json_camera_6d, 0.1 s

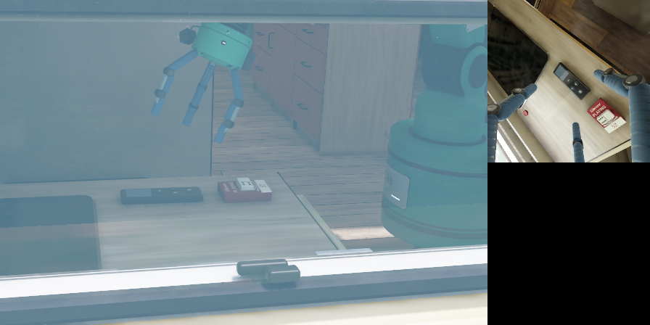R -108 -65 1372, -40 91 6, -9 -11 99, 127. Camera 519, 4 -95 -32
{"arm": {"position": [-0.108, -0.065, 1.372], "rotation": [-0.911, -0.395, -0.121, -0.085, -0.108, 0.991], "gripper": 0.127}}

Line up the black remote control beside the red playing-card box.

{"arm": {"position": [-0.095, -0.081, 1.376], "rotation": [-0.914, -0.387, -0.122, -0.084, -0.113, 0.990], "gripper": 0.128}}
